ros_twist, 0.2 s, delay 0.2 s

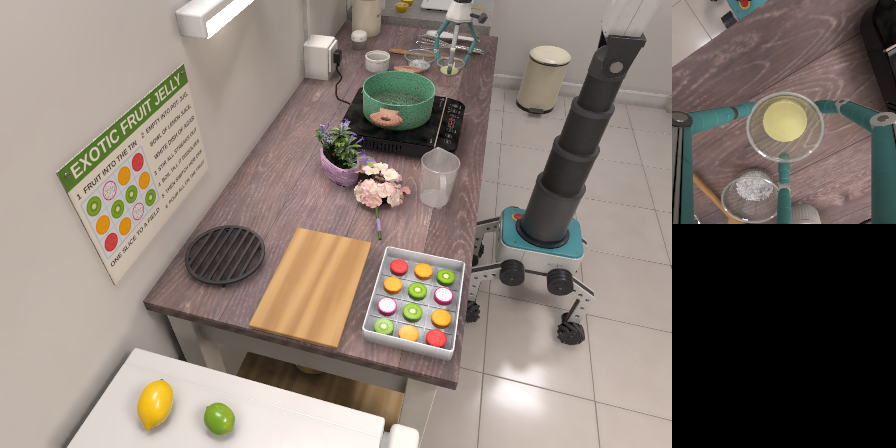R 448 -88 94, 0 3 -100, 88 48 2, 78, tips 0 -44 199, 40 23 200, -40 24 200. Base. Camera 413 1464 808, 20 -69 -69, -96 -27 0

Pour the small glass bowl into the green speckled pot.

twist: {linear: {x: 0.065, y: 0.175, z: 0.150}, angular: {x: 0.21, y: -0.01, z: 0.00}}
gripper: {position: 0.063}
thumb: {thumb_x: 0.000, thumb_y: 0.000, thumb_z: 0.000}
index: {index_x: 0.000, index_y: 0.000, index_z: 0.000}
middle: {middle_x: 0.000, middle_y: 0.000, middle_z: 0.000}
cmd_vel: {linear: {x: 0.000, y: 0.000}, angular: {z: 0.00}}
